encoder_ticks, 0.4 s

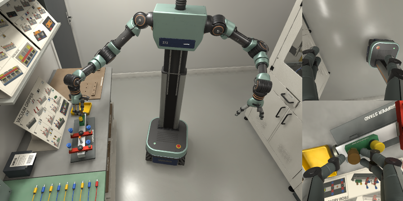R joints 22 44 63 -138 88 161, 495 -573 126, 6 1 -100, 100 2 6, 29, tips 0 -24 146, 12 23 147, -12 22 146. L joints -14 64 100 -118 81 -81, 378 502 138, 0 0 -100, 0 -100 0, 126, tips 0 75 145, 12 -74 147, -12 -74 147. Torso joints 880. Base. Camera 1345 5 1046, -74 -10 -66, -14 99 1
2297,2544,2765,472,3052,3877,29,0,-24,146,12,23,147,-12,22,146,1894,2776,3187,708,2971,1129,126,0,75,145,12,-74,147,-12,-74,147,880,0,0,2048

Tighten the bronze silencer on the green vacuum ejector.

2338,2537,2706,477,3072,3322,30,0,-24,146,12,24,147,-12,22,147,1894,2776,3187,708,2971,1129,126,0,75,145,12,-74,147,-12,-74,147,880,0,0,2048
